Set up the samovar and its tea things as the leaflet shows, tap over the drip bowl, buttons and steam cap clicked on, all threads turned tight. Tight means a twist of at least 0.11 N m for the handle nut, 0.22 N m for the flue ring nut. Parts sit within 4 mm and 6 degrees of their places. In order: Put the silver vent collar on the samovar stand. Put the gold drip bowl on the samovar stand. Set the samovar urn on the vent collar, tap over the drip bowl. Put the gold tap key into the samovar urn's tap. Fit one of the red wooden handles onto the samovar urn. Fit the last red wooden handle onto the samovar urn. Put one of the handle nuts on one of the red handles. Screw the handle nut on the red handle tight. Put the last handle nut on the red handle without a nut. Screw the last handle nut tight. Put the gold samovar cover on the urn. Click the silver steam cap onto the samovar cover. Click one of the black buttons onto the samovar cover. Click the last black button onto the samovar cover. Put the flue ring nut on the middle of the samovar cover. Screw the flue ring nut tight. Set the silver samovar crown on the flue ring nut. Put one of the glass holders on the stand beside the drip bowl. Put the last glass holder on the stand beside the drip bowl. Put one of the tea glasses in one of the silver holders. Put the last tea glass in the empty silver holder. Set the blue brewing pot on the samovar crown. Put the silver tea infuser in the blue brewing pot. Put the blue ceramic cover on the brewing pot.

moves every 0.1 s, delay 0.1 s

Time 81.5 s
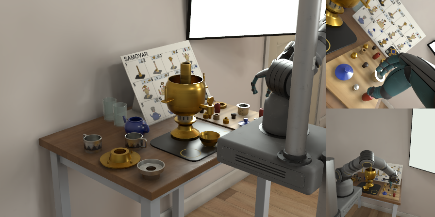C521 R597652695496600503423494563038t513514605i520565605m506565606e635565612

R511537528497503497500
R509530523498502497500
R505519514
R502508506
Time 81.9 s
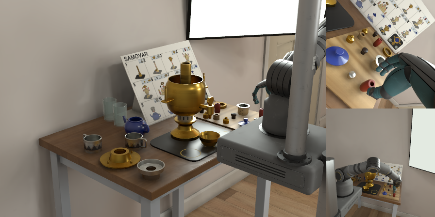C521 R601666705499600500424500565039t513514605i520565605m506565606e633577625

hold
hold
R500508501
R500515501
R499519501
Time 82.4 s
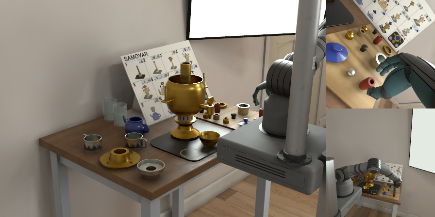C521 R602667705500600500424500565039t513514605i520565605m506565606e633578625

R500516500500501499500
R500511500
hold
hold
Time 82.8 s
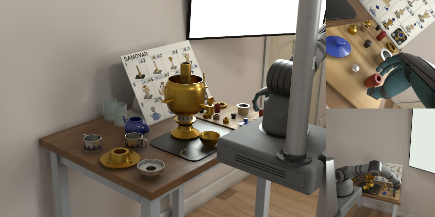C521 R602673705500600500425500566039t513514605i520565605m506565606e634582627

Rt500504500i500497500m500496500
Rt500510500i500491500m500491500
Rt500513500i500488500m500487500
Rt500509500m500491500
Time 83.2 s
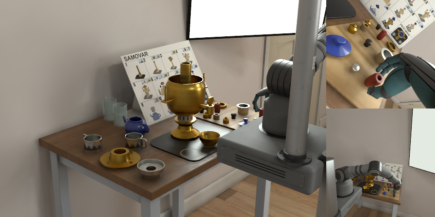C521 R602673705500600500425500566033t513517605i520562605m506562606e634582627

Rt500506498i499497499m500497498
Rt501511496i499496498m499496497
Rt501517495i498493498m499494497
Rt501515495i499492498
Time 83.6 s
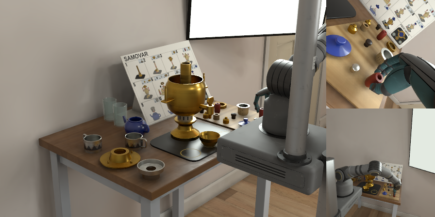C521 R602673705500600500425500566017t513525604i520556605m505554604e634582627

hold
Ri499491498m500493498
hold
hold
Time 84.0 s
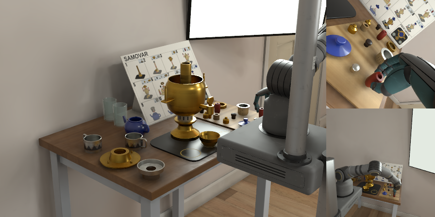C521 R602673705500600500425500566016t513526604i520556605m505554605e634582627

R496486499500499500500
R492472498500498501500
R482460495500498501500e491470492
R472456491499498501500
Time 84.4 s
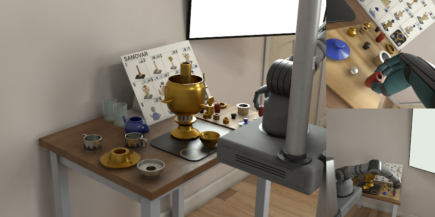C521 R600667705500600500424500565016t513526604i520555606m505553605e633577625

R463454489499497501500
R460454488499497501500
R459455487500497502500
R458456487
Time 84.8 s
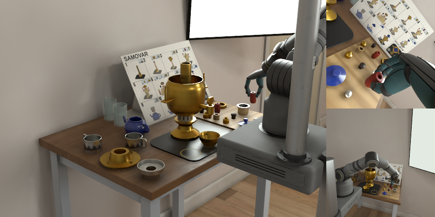C521 R587650701499600500422499562016t513526604i520555606m505553605e626564620

R458457487499498501500
R457457487499497501500
R456458487499497501500
R455458486499497502500e475478486
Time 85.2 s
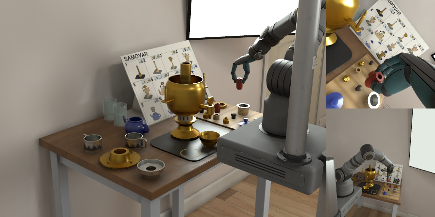C521 R573636696498600499420498560016t513526604i520555606m505553605e621556617

R454460486
R453461486499497502500
R452465485
R453470486499497501500
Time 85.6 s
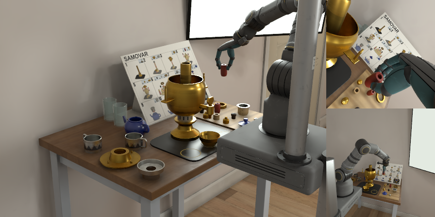C521 R557621691496600498419498558016t513526604i520555606m505553605e611548612

R459486487499497501500
R468501491499497502500
R481507495
R492505498
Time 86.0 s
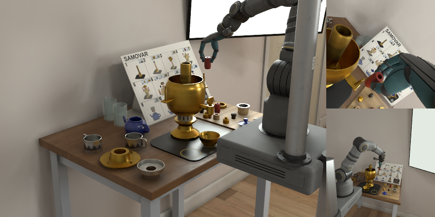C521 R541615686495600497416497555016t513526604i520556606m505553605e605546611

hold
hold
Rt500513496i499491497m500495498
hold
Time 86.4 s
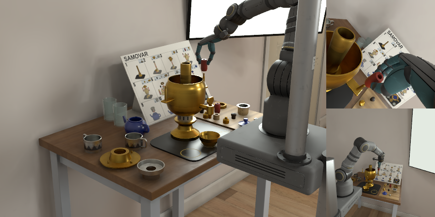C521 R539616685494600497416496554016t513526604i520556606m505553605e605546612

hold
hold
hold
hold
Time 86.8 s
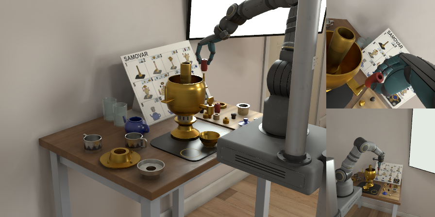C521 R539616685494600497416496554016t512525604i521555605m505554605e605546612

R500502501501500500500
R500505500
R500509500501500500500
R499513500
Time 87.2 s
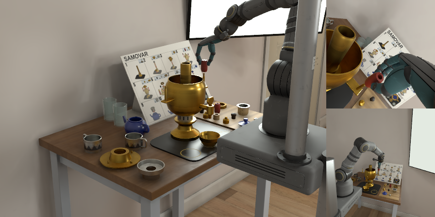C521 R539617685494600498416496554016t512525604i521555605m505554605e605546612

R499525501
R500535501t502514496i498491497m500494498
R500535500
R500526500
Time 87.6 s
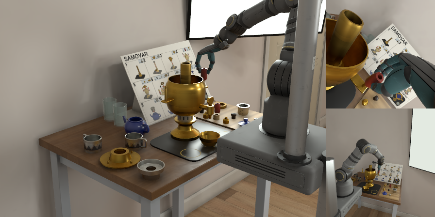C521 R539629685494600498416496554016t512525604i520555605m505553605e607550617

R500514500
hold
hold
hold
Rt502511497i499494498m500496498
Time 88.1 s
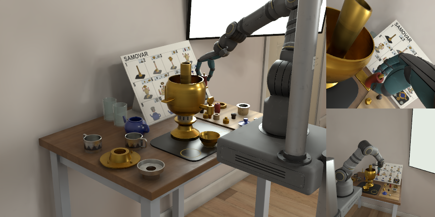C521 R539632685494600498416496554016t512525604i520555605m505553605e607551618

Rt501504499i500498499m500499499
Rt500499500i500501500m500501500
Ri500501500m500501500
Rt500498500i500502500m500502500
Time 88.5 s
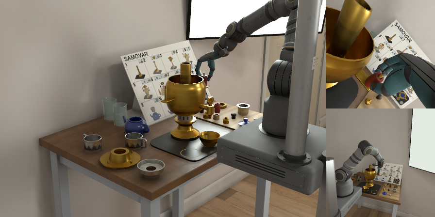C521 R539632685494600498416496554019t512523604i520556605m505555605e607551618

Rt500498500i500502500m500503500
Rt500494500i500506500m500507500
Rt500492500i500506500m500508500
hold
Rt501496500
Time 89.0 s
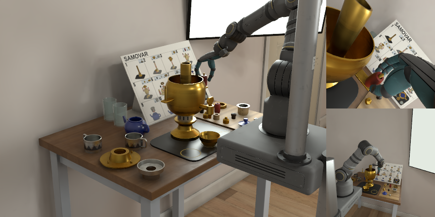C521 R539632685494600498416496554029t512519604i520561605m505560605e607551618

hold
hold
R499498500
R499488500
R501479503t500498500i500502500m500502500e495492491
